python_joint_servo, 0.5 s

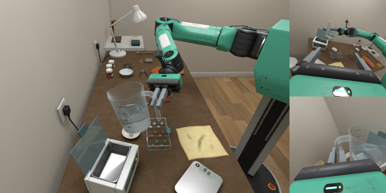R joints 98 75 -101 121 -152 26 80, 651 -309 1156, 89 36 -28, 30 -93 -23, 10. L joints 32 15 -15 137 -111 77 8, 457 22 1205, 31 -93 -19, -91 -35 22, 110. Torso joints 670. Camera 997 -51 1498, -61 -54 -59, -67 74 2
right.servo_j([1.708, 1.315, -1.766, 2.117, -2.647, 0.461, 1.388])
right.gripper.move(0.010)
left.servo_j([0.563, 0.262, -0.254, 2.393, -1.933, 1.347, 0.144])
left.gripper.move(0.110)
torso.move(0.670)

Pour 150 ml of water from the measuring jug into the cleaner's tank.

right.servo_j([1.764, 1.235, -2.027, 1.963, -2.427, -0.019, 1.238])
right.gripper.move(0.000)
left.servo_j([0.563, 0.263, -0.253, 2.394, -1.932, 1.347, 0.145])
